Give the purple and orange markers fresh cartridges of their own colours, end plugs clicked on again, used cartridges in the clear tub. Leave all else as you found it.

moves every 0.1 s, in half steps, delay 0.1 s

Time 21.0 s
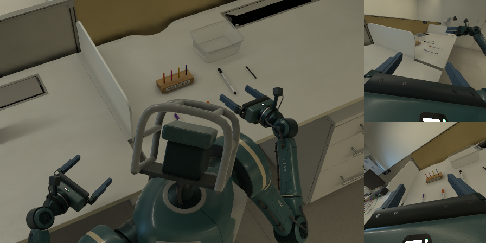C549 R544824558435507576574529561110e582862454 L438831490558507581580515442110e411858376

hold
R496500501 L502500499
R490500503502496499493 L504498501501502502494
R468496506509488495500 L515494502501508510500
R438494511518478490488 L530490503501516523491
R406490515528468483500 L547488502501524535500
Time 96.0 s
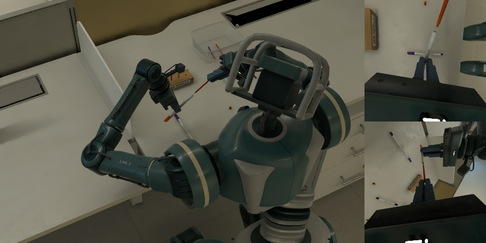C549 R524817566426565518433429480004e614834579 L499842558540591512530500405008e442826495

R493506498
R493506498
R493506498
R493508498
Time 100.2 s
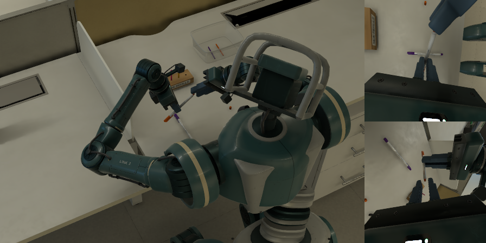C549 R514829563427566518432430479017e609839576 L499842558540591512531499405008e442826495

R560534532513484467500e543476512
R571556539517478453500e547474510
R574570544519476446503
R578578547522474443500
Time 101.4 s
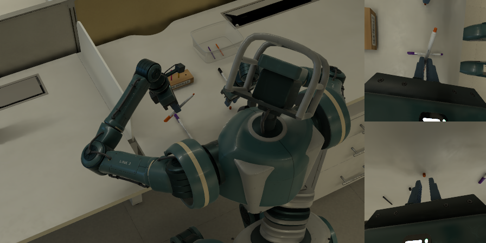C549 R546862581481595526419499442020e628831577 L499842558540591512531499405008e442826495

hold
hold
R500502500
R500506500
R500514500
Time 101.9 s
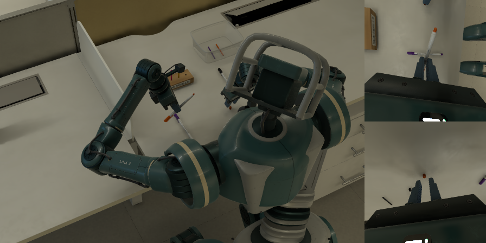C549 R546863581481595526419500442020e628831576 L499842558540591512531499405008e442826495

R500520500
R501520502497500499500
R501516502
R498512501500500500500
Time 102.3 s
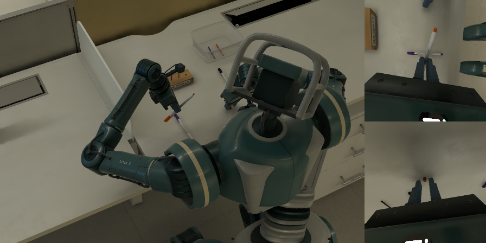C549 R546867581481595525419499442020e629833576 L499842558540591512531499405008e442826495

hold
R500502500
hold
R500500500500500500480
hold
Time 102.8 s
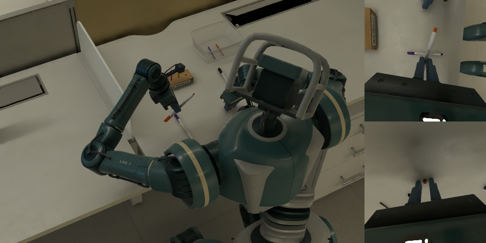C549 R546867581481595525419500442020e629833575 L499842558540591512531499405008e442826495

hold
hold
hold
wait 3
R500496500
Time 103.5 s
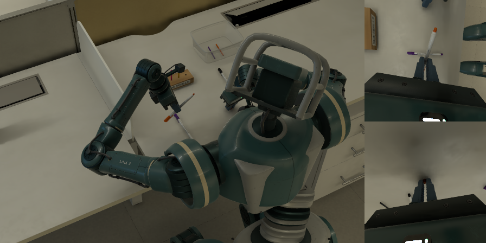C549 R545867581481595525419500442008e629833575 L499842558540591512531499405008e442826495

R500490500
R497470497499502503500e495498504
R489450491497504509500e489498505
R471428480488510523500
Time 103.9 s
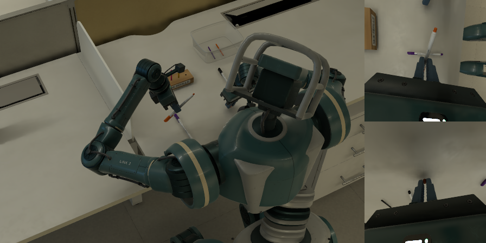C549 R545861580479595525418496443008e627832576 L499842558540591512531499405008e442826495

R451412469480516538500
R435400460476520549500
R427396454474524556500
R427396454472526557500
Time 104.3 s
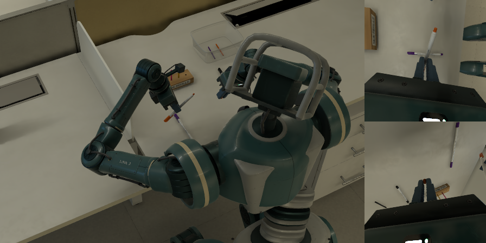C549 R532841572452586515418461458008e622832578 L499842558540591512531499405008e442826495

R427400456472524557500
R434426464479518546500e454526493
R445458473485514532500
R459490481491508518500
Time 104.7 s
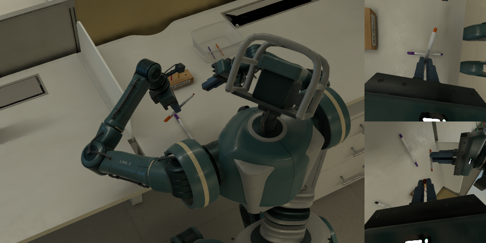C549 R519825564428568510431431478008e613837577 L499842558540591512531499405008e442826495

R471512488
R482516495
R491510499
hold
